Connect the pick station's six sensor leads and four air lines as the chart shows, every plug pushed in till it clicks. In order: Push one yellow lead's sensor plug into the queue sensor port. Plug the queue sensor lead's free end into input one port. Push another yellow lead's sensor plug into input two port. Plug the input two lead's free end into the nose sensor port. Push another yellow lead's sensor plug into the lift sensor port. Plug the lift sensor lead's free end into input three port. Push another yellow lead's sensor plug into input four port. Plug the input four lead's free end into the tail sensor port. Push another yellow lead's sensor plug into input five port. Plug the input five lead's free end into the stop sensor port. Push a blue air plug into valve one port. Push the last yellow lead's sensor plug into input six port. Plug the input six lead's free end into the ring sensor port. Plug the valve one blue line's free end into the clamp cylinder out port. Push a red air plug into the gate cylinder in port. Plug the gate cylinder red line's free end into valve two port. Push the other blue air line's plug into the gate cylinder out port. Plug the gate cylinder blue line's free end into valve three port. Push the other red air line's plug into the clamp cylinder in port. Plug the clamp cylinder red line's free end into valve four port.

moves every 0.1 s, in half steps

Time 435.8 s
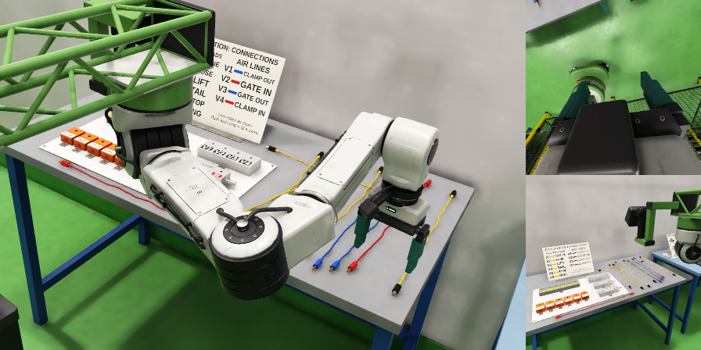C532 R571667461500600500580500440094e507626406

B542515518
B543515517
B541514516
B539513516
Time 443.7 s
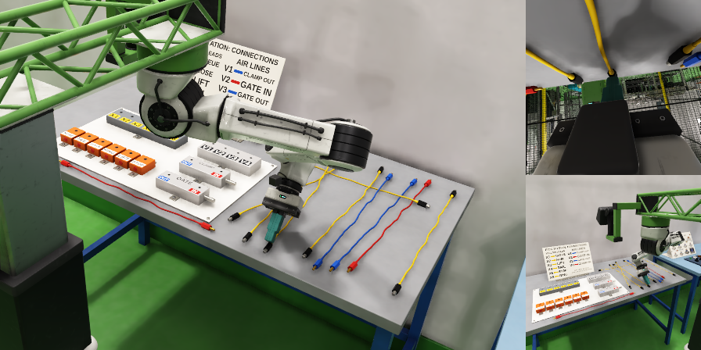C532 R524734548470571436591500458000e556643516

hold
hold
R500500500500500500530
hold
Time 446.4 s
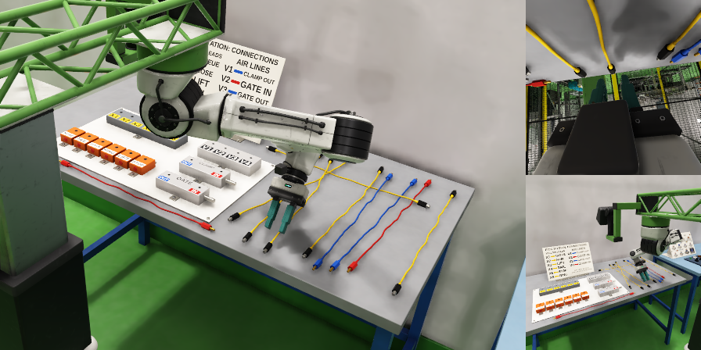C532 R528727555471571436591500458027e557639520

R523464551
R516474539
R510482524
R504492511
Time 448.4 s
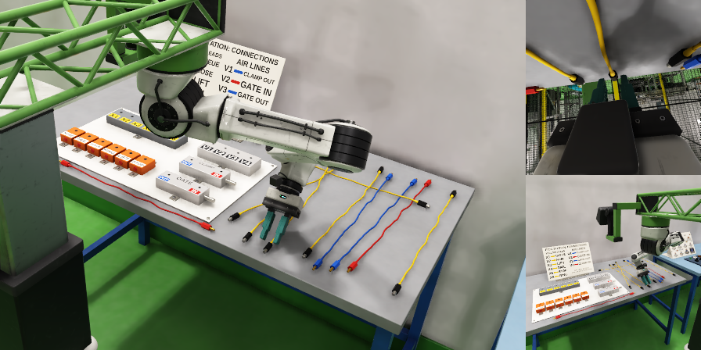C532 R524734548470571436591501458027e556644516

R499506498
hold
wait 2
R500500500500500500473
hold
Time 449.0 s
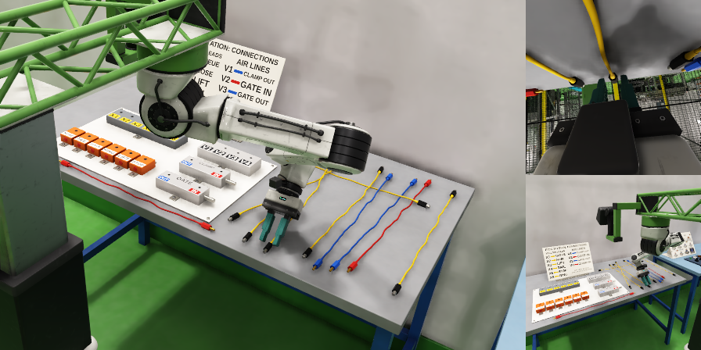C532 R524735548470571436591501458027e556644516

hold
hold
hold
hold
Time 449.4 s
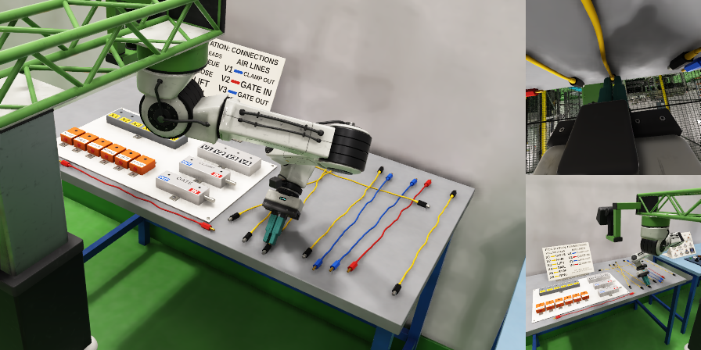C532 R524735548470571436591501458006e556644516

hold
hold
hold
hold
R500498500500500500524
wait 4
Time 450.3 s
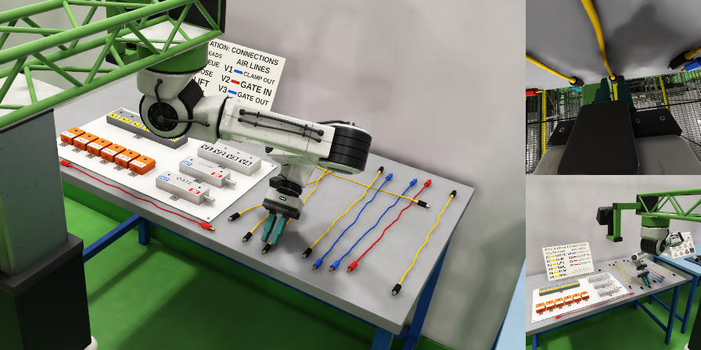C532 R524735548470571436591501458021e556644516

hold
hold
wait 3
R500494500
R499488503
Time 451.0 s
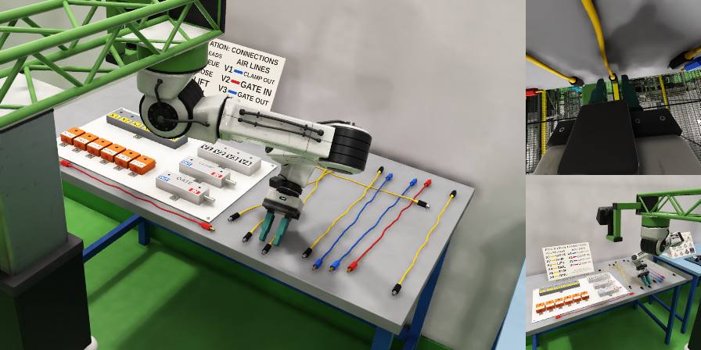C532 R524735548470571436591501458029e556644516

R502478511
R507468524500500500497
R518458538
R524452549
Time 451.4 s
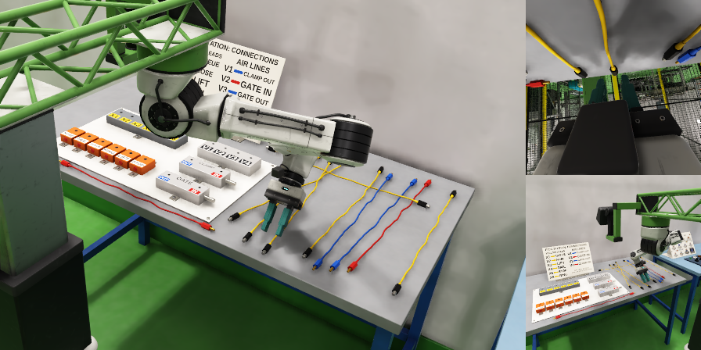C532 R526728553470571436591501458029e556640519

R526456552
R526464548
R518474536499498498500
R510484522
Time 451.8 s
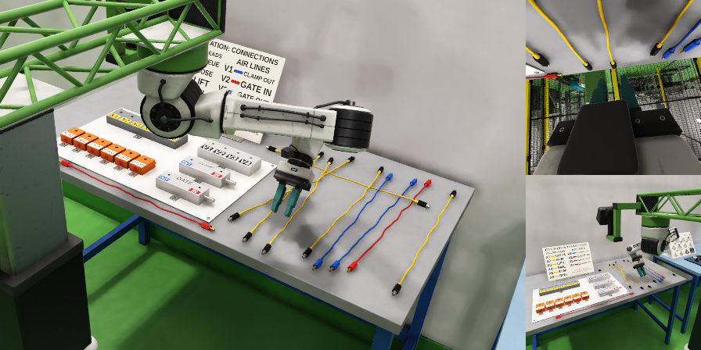C532 R531721563470571436591500458026e557636526

R504492511
R501498502
Re500492504
hold
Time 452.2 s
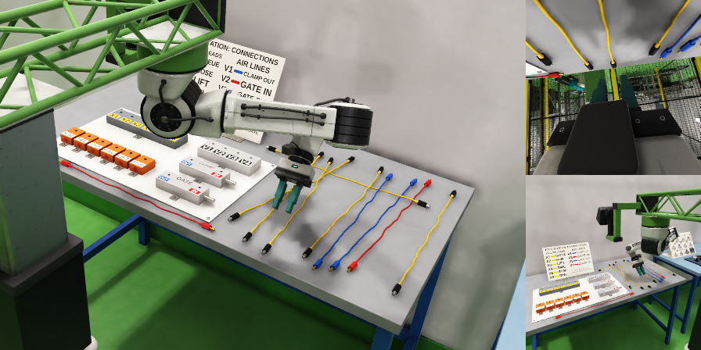C532 R531720564471571436591500459026e557635527

hold
hold
hold
R496506493
R491514480
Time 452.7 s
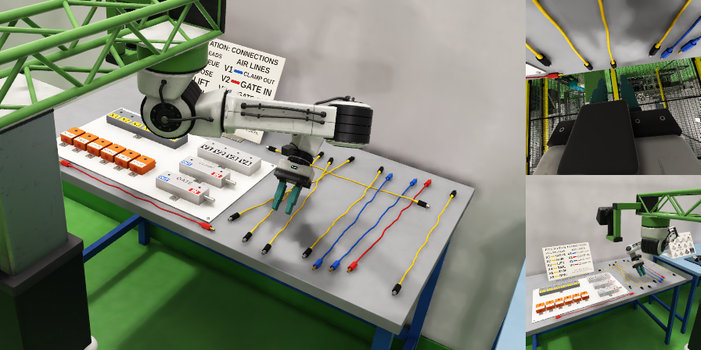C532 R531721563471571436591500459026e557635527

R482528462
R475540445
R471546438
R472548440
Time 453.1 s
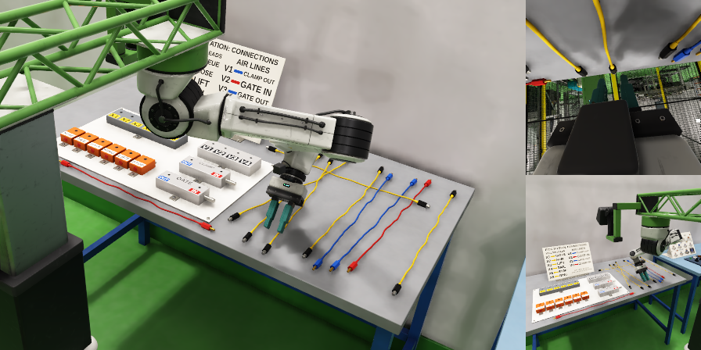C532 R525729552471571436591500459026e557640520

R480544454
R485538470
R494526485
R497516495
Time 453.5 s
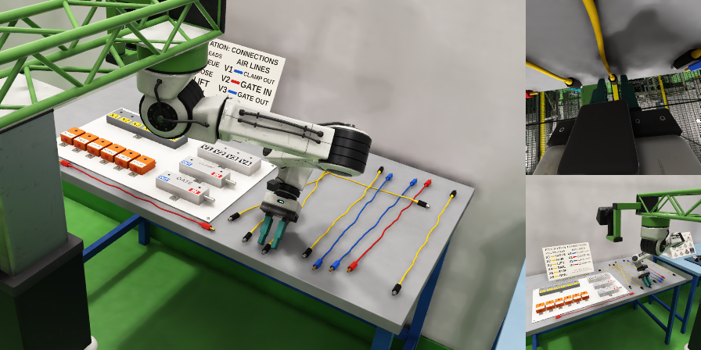C532 R523737546471571436591500459026e556645515

hold
hold
hold
R500500500500500500473
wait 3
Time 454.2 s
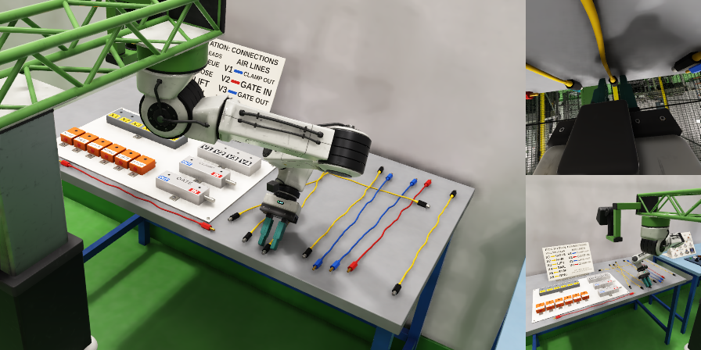C532 R523737546471571436591500459019e555645515

hold
hold
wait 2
R500492500
R501482502
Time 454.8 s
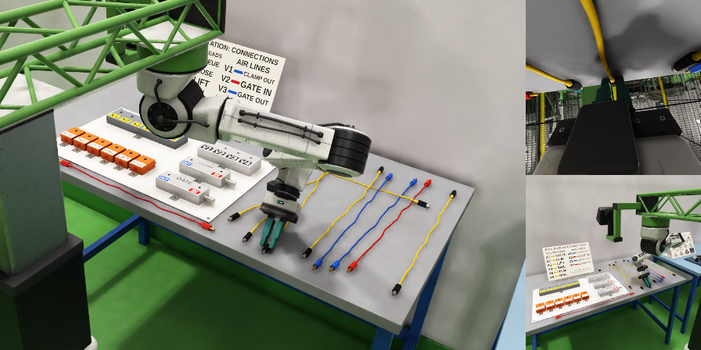C532 R523737546471571436591500459014e555645515

R502466508502498499500
R501450518504496500500
R502428531508496498500
R504412546513494495500
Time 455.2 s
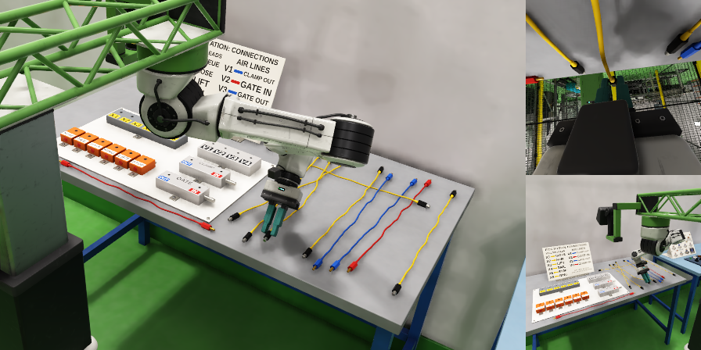C532 R523726550473574438592500461014e556638515

R501402562518490492500
R498398573523488491500e500422521
R498396580525486492500
R500396583528486493500
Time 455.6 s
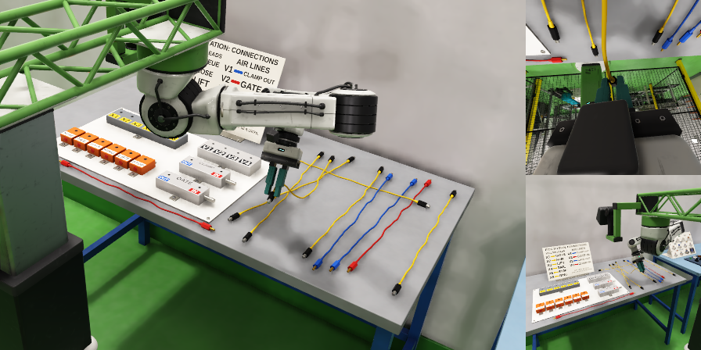C532 R524705565483584449595500469014e556622519

R500396583528486493500
R498394584528486493500
R498394584530486492500e488442519
R498396584531486493500e485442518
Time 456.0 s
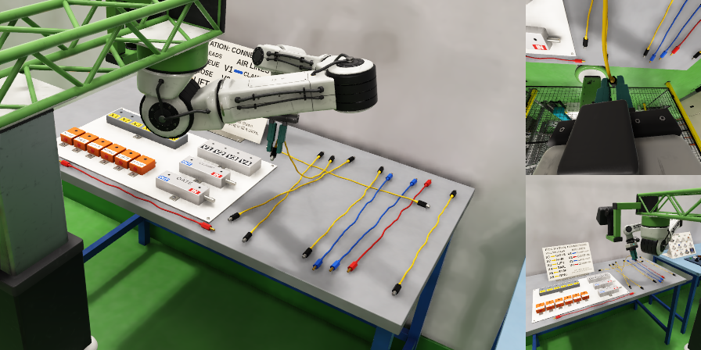C532 R523682582493594467598499479014e554609522

R495402586532486495500
R489408592533486497500
R479422598536488495500
R469440602541490495500
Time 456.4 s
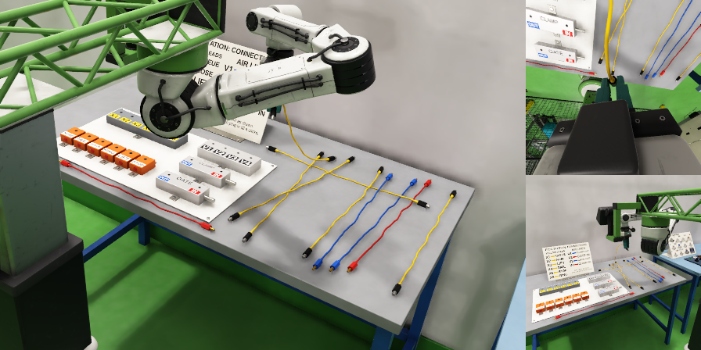C532 R521663602499599490599500489014e552601527

R457458609545490497500e501502537
R447470615547492498500e502508543
R440478619551492496500
R437482618552492498500
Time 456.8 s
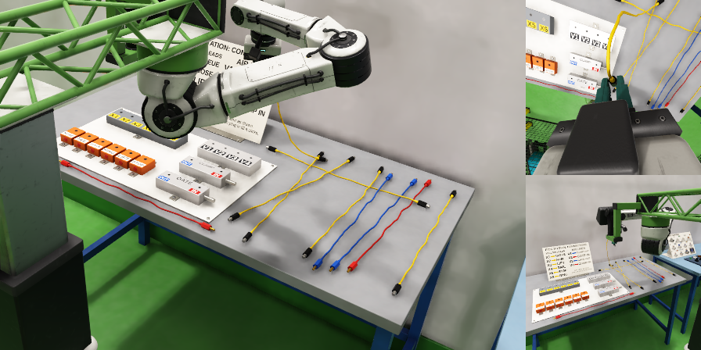C532 R510656626502597523600499495014e552603537

R435486615551492500500
R431492608548492500500e500538563
R423504591541494499500e495538570
R415516573533494501500e491542575
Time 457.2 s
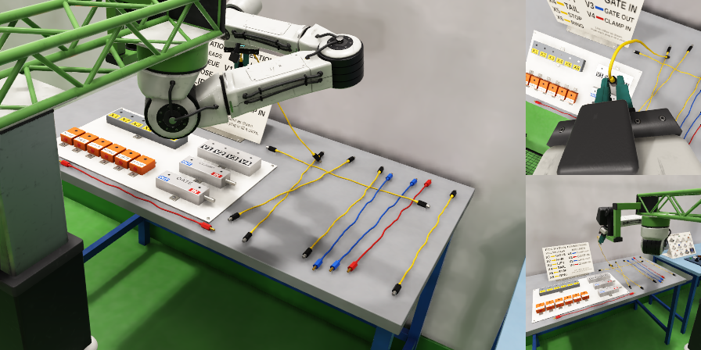C532 R496654648501584554600499500014e552610551

R402534550524492502500
R392548529516492500500
R385560514509494499500
R383564506507494500500e455550598
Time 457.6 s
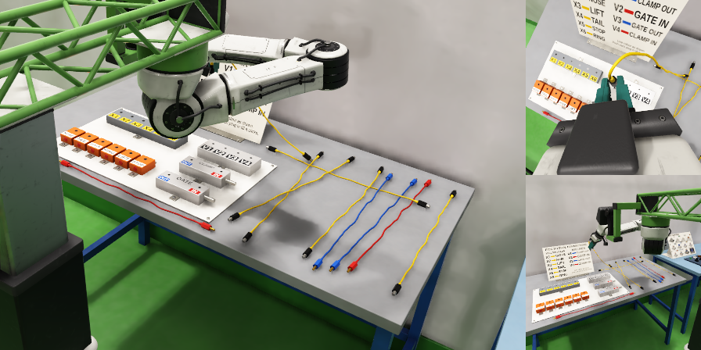C532 R474663656497577564600499505014e547620570

R382564504505494501500e448550598
R381564502504494500500e437550599
R381566502503494501500e424548596
R382566504503494501500
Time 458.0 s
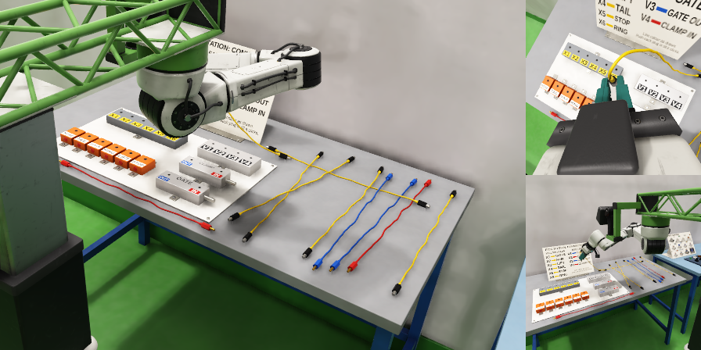C532 R448677656494575566600500509014e533631591

R384562503504494500500
R384564503504494500500e406556573
R382564504505494501500e399550566
R382562504505494501500e396552556
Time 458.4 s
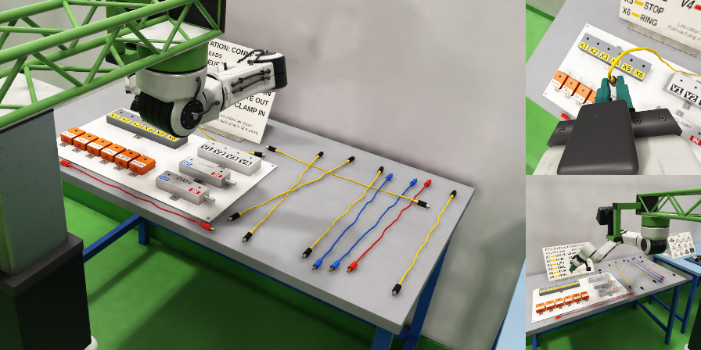C532 R423691657492573568599499513014e513642608

R385562502504492502500e396552544
R392564501503492501500e402548534
R409566502503494501500e414546523
R427566501503496501500e433546512
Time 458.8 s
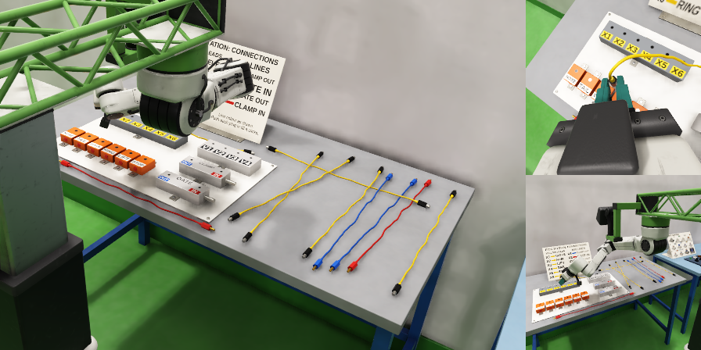C532 R400705658488571569598499518014e492653615

R452564500e453542502
R470558501501498502500e468536498
R487546501e488526495
R498532501
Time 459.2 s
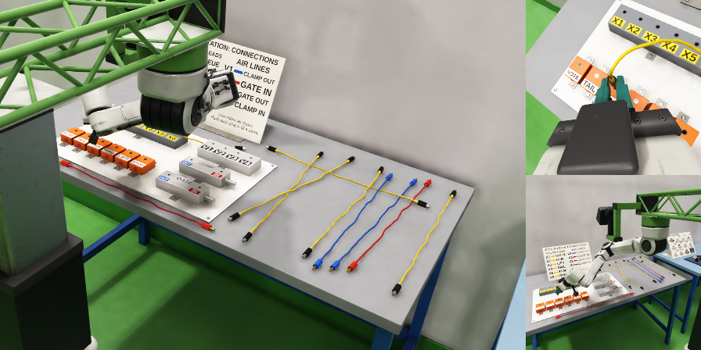C532 R393717658487571570598500519014e484660615

R502518499
hold
R500500500
hold
R500500500
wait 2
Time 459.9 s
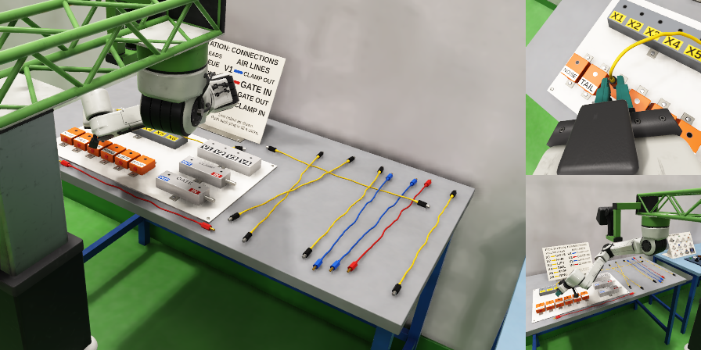C532 R393720658487571570598500519014e484662615

hold
hold
R498512497502500499500
R497524495503500501500
R497522495
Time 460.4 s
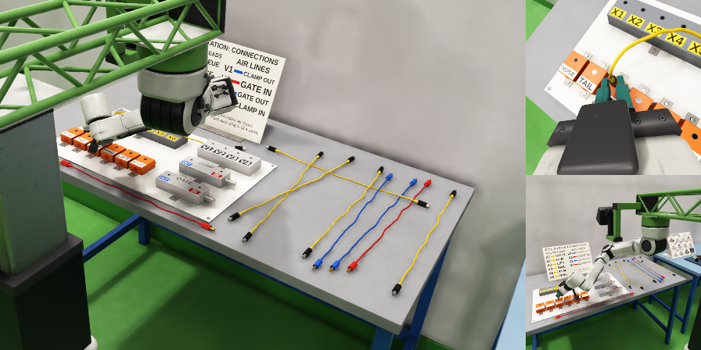C532 R393723658486570570598500519014e484664614

R501514497
R500510500
R500508500
R500508500e497498502
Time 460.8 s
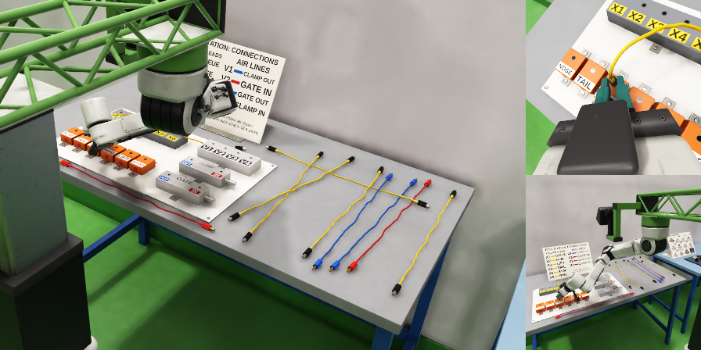C532 R393725657486570571598500519014e484666614

R500508500
hold
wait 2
R500512500
R500518500
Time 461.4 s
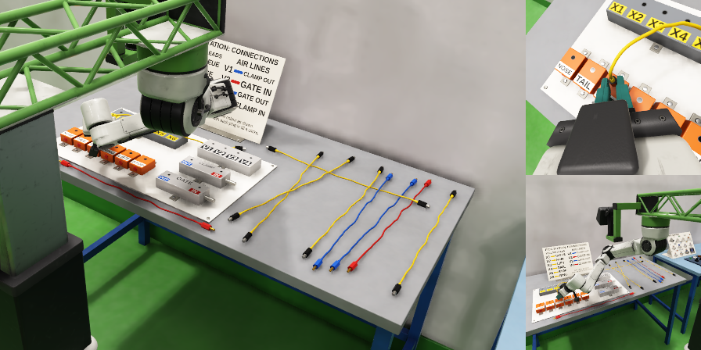C532 R393726657486569571598500519014e483666614

R500522500
R500526500
R500526500
R501518497
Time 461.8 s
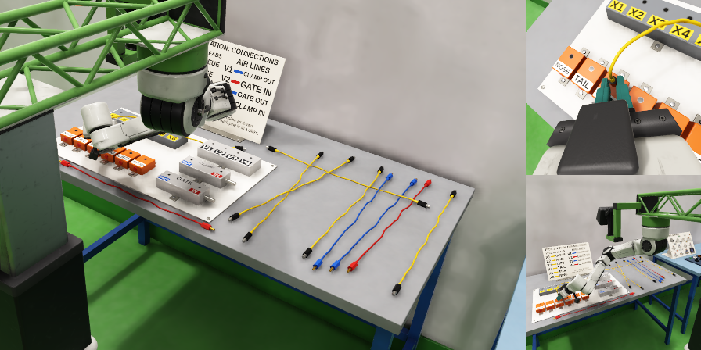C532 R393728658486568572598500519014e483668613

R501510497
R501504497
R499500498
R499498498
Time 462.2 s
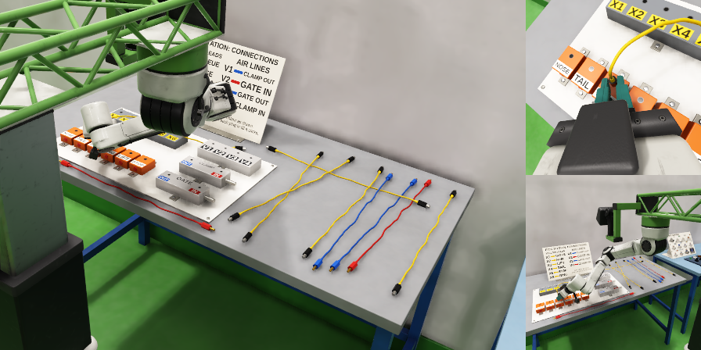C532 R393728658486569571598500519014e483668613

hold
hold
R501498497500500500511
hold
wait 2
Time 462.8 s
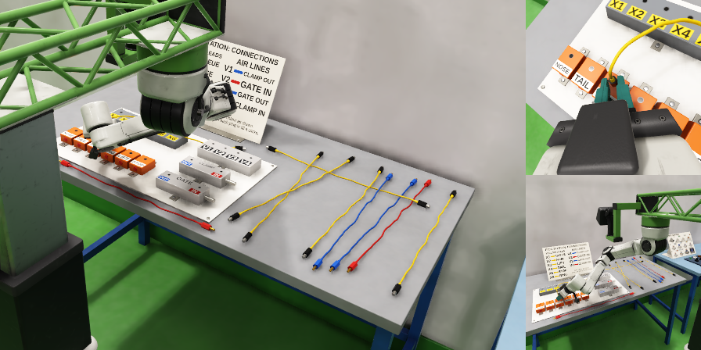C532 R393728657486569571598500519020e483667613

R500498500
Re498490504
hold
hold
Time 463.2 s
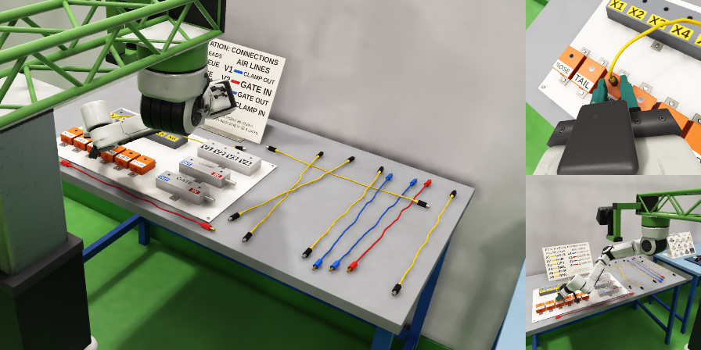C532 R393727657486569571598500519025e483666614

hold
R501494495
R503488489
R506478475497500499500
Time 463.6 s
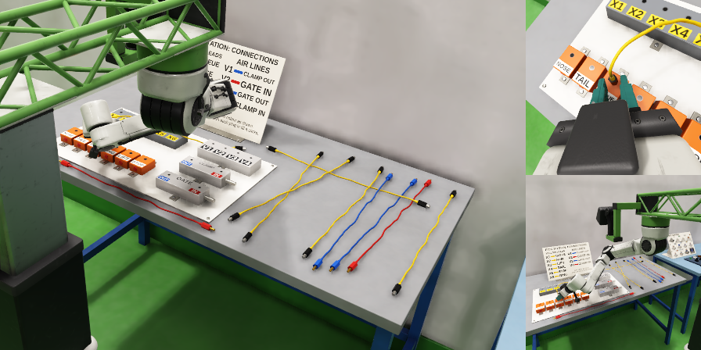C532 R393726656486569571598500519025e483666613

R513466462495500499500
R527456443486498496500e533474501
R542450429478498494500e542464501
R559448419465498492500e556454497
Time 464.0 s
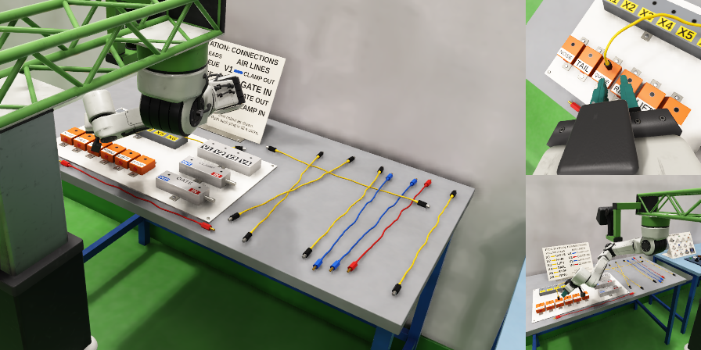C532 R398718645487576564598500520025e490661614

R572450414453498491500e567448491
R584454414445496488500e574444484
R590458420441492486500e576440479
R595462440444482484500
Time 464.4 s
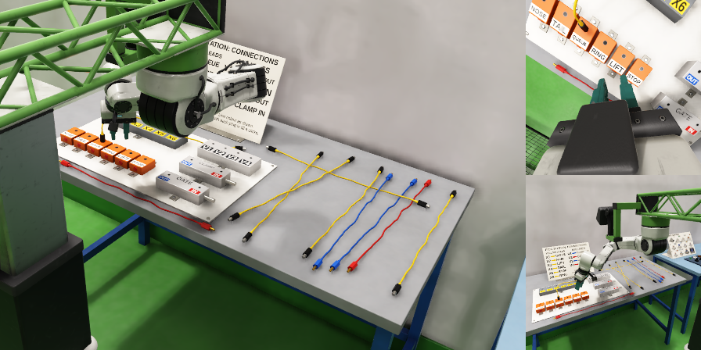C532 R415708627492595532597500524025e505650610

R596466467450470483500
R599474500458456483500
R601478529465446483500
R604482551472438484500
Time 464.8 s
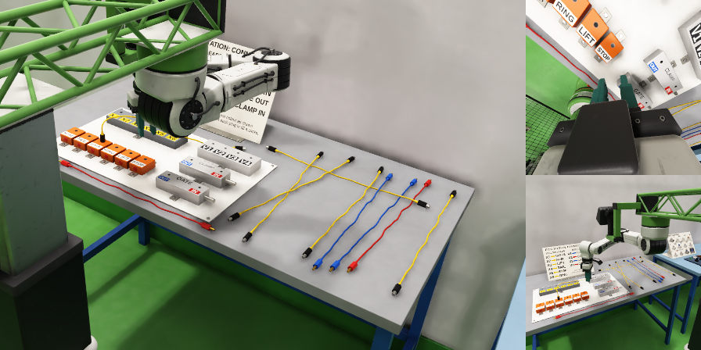C532 R436702626500600501586499552025e519638604

R605486564478432483500
R605488568482428481500
R603486569484428477500e497458502
R603488569488430475500e495462503
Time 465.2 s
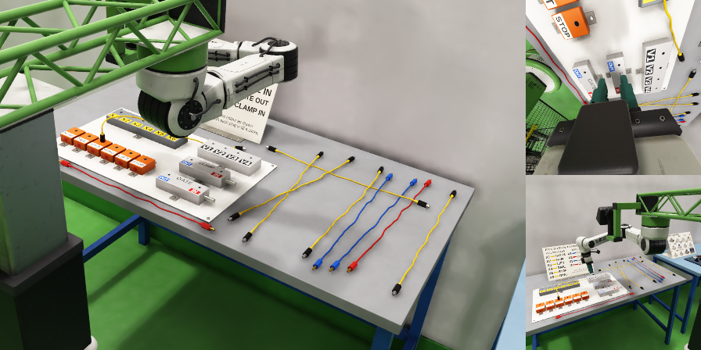C532 R458699640517598490549500587025e522630602

R600492569491430473500e493470504
R588506567493430469500e490478506
R571524563499430466500e480492514
R550550559502432464500e474512520
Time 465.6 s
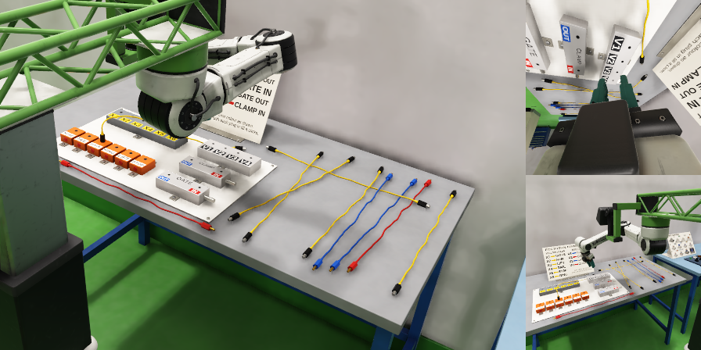C532 R477701654540592500500500600025e520626603

R531566554507436464500e467518524
R512578544510444466500
R502574536512454470500
R497558527510466478500
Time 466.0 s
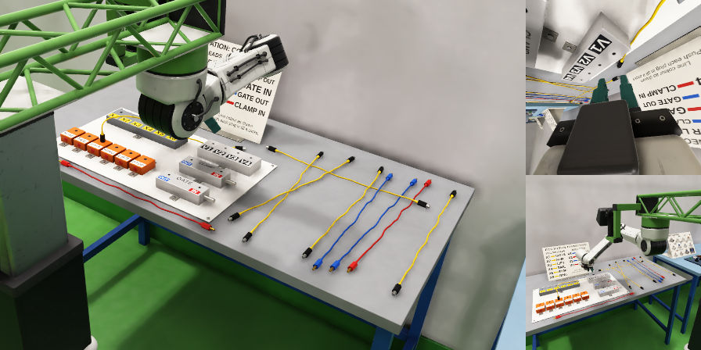C532 R481716664557579523461501592025e513632608

R497542518508478486500
R500524507506488494500
hold
R500502500
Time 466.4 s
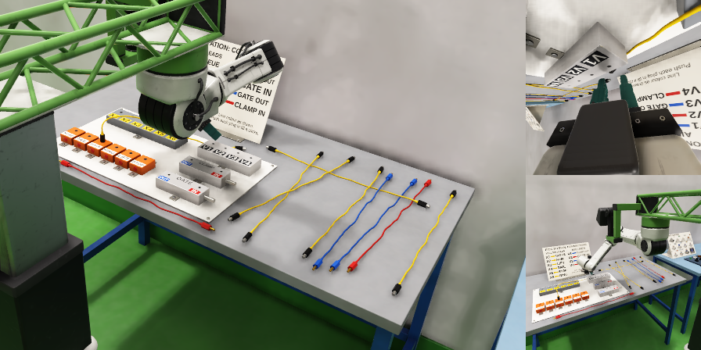C532 R481722666559574532451500587025e511635609

hold
R500500500
hold
hold
R505500504498508501500
